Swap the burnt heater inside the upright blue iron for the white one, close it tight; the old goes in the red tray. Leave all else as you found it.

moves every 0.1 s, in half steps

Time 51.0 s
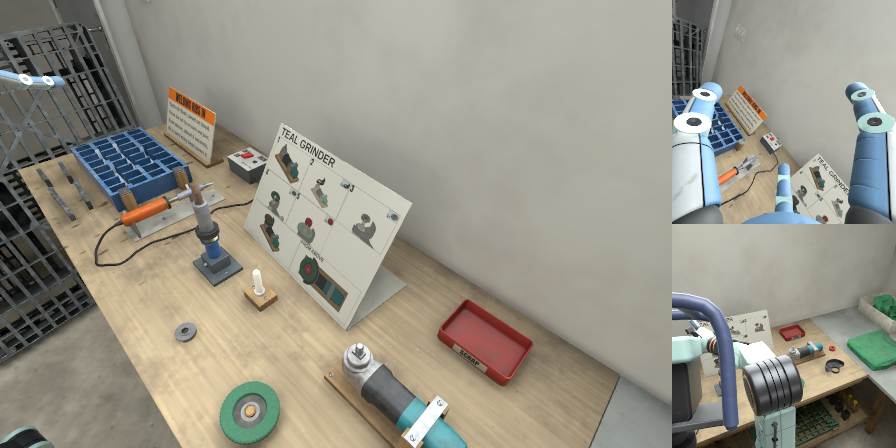C541 R371538407515507599599497485142t500418647i571541647m429541647e301493297

hold
B500499500
B501497499
B501494498
B502490497
B503486496
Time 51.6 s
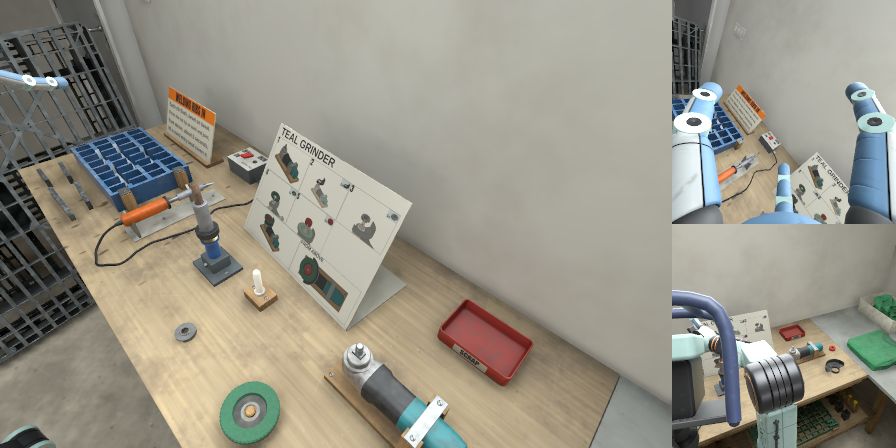C541 R374538405515507599599497485142t500418647i571541647m429541647e304493296

B503483495
B504481494
B505478493
B505475492
B505472492
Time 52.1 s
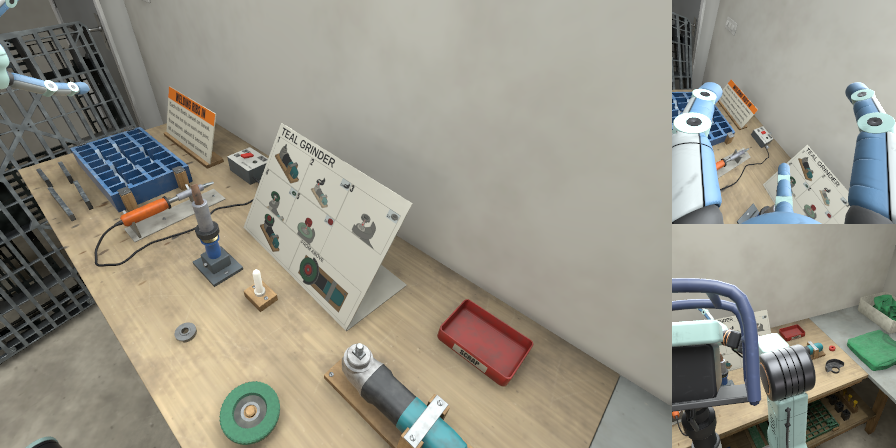C541 R386538400518507598598497483142t500418647i571541647m429541647e314493291

B506470492
B506468491
B506466490
B507464489
B508463488
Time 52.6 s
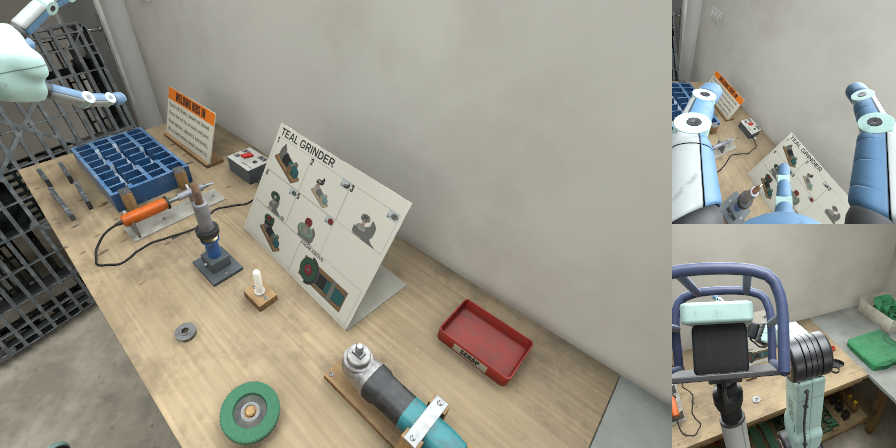C541 R406538389521507597598497479142t500418647i571541647m429541647e330493284

B508462488
B507461488
B507461489
B508460488
B508460488
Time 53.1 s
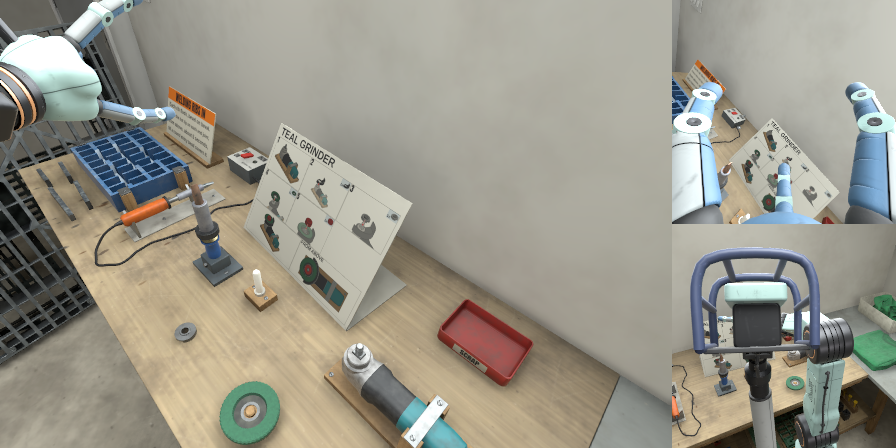C541 R430537376525507596597497475142t500418647i571541647m429541647e349493275

B507461488
B507461489
B507462489
B507464489
B507465489
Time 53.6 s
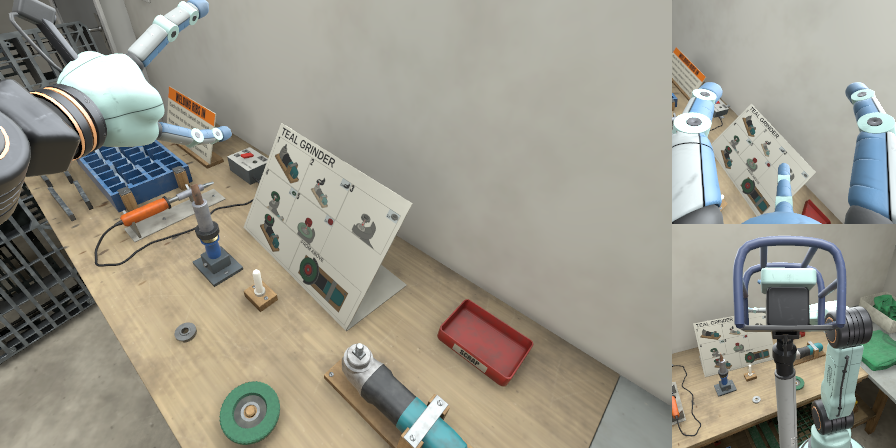C541 R453538363529507595596497471142t500418647i571541647m429541647e367493265

B507466490
B507468490
B506471491
B505473492
B504476493
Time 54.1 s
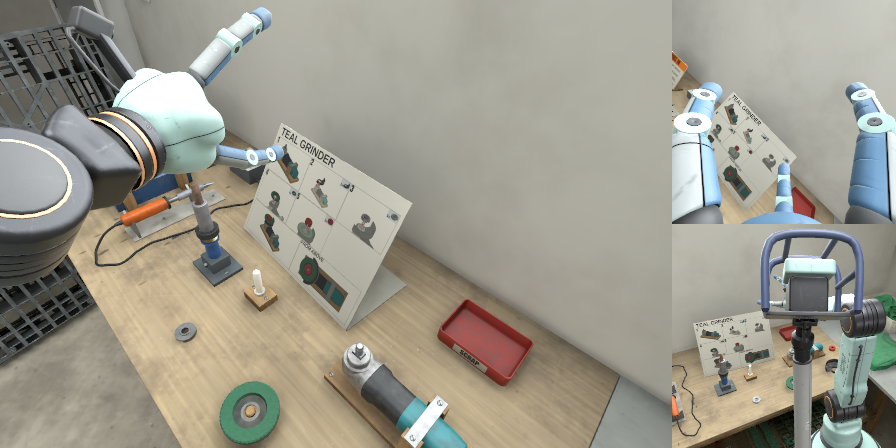C541 R471538351533507594594497467142t500418647i571541647m429541647e382493256

B504478494
B504481494
B504484495
B503487496
B502490497
